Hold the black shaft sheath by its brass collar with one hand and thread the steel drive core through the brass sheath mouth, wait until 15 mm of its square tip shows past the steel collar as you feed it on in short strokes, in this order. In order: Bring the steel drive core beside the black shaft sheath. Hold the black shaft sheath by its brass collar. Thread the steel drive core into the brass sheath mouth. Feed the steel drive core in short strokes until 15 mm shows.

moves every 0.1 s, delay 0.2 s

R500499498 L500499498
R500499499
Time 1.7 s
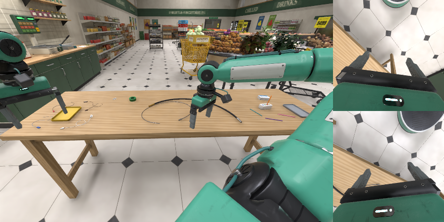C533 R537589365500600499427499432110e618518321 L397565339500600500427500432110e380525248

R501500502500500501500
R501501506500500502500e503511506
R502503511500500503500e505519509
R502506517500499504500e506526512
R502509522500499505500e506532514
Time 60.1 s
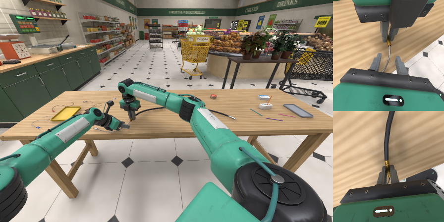C533 R446622415500600500596500472011e528577371 L438625401548567556576500435042e408572278

L487505489502504498460
L492502492501502499460
L496500495500501500471
hold
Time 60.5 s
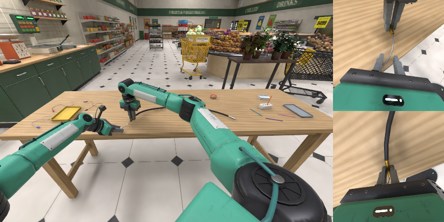C533 R446622415500600500596500472011e528577371 L432628397553565555572500431008e402576274

L501499499
L511495504499497500500
L520491510498495501500
L526488517498494502500
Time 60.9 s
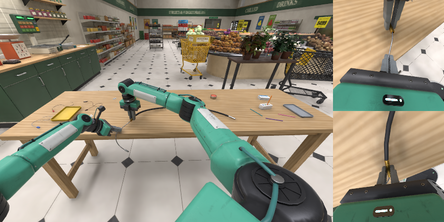C533 R446622415500600500596500472011e529577371 L433627398552565555573500431003e403575275

L522489519499493502500
L515492514499495502500
L507496506499497501539
L502498500
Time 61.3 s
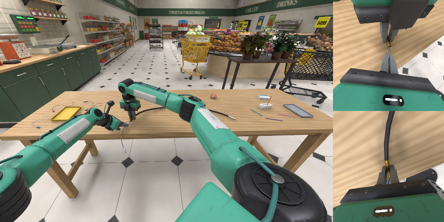C533 R446622415500600500596500472011e528577371 L441624405546568557578500438003e415573281

L501498498
hold
hold
hold
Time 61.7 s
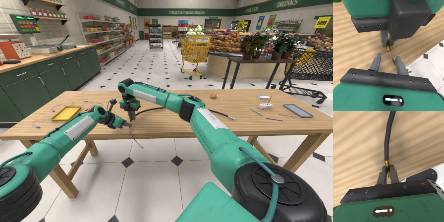C533 R446622415500600500596500472011e528577371 L442624406545568557579499438042e417573282

hold
hold
hold
hold
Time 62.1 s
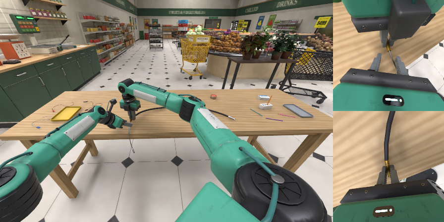C533 R446622415500600500596500472011e528577371 L442624406545568557579500438042e417573281

hold
hold
hold
hold
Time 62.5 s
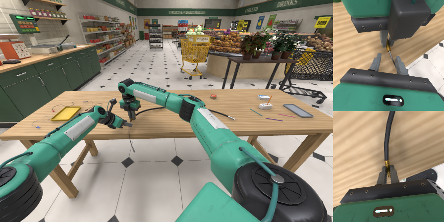C533 R446622415500600500596500472011e528577371 L442624406545568557579500438042e417573281

hold
hold
hold
R500496499 L502500491504497498500e477496490
